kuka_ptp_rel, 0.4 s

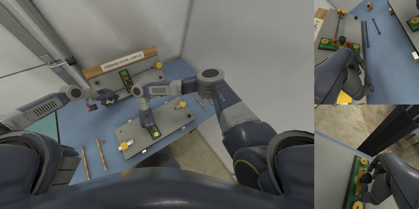R joints -6 72 -104 66 111 -90 -126, 314 38 75, -1 0 -100, -96 -27 0, 18, tips 17 24 106, 17 70 108, 6 44 74, -10 40 66, -22 39 60. L joints 79 79 -113 98 96 -36 -34, 441 281 109, 0 0 -100, -71 71 0, 8, tips 17 -31 106, 18 -64 108, 6 -43 74, -10 -40 66, -22 -39 59. Torso joints 697. Base. Head 0 60. Camera 100 2 692, 50 0 -87, 0 -100 0

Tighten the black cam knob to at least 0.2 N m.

R: PTP_REL {A1 -0.10, A2 0.04, A3 -0.03, A4 0.03, A5 -0.05, A6 0.00, A7 0.14}
R: GRIP(11.0)
R: SET_thumb({thumb_x 1.0, thumb_y 5.1, thumb_z 0.0})
R: SET_index({index_x 1.1, index_y -4.9, index_z 0.0})
L: GRIP(7.5)
